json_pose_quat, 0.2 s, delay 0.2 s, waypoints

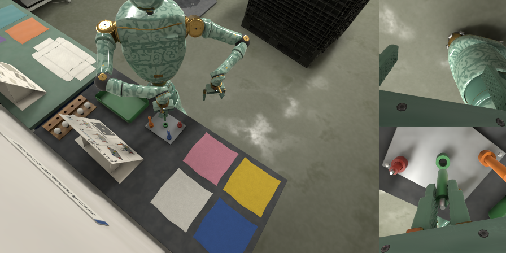R 445 7 155, -1 -1 -100, 0 -100 1, 15. L 322 340 100, 0 0 -100, 0 -100 0, 110. Base. Camera 1107 8 1227, -46 11 -88, 16 99 4
{"right": {"position": [0.445, 0.007, 0.155], "rotation": [0.005, 1.000, 0.001, -0.006], "gripper": 0.015}, "left": {"position": [0.322, 0.340, 0.100], "rotation": [0.001, -1.000, 0.000, 0.000], "gripper": 0.110}, "base": [0.000, 0.000, 0.000]}

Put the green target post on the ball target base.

{"right": {"position": [0.445, 0.006, 0.134], "rotation": [0.003, 1.000, 0.001, -0.005], "gripper": 0.000}, "left": {"rotation": [0.000, -1.000, 0.000, 0.000]}}
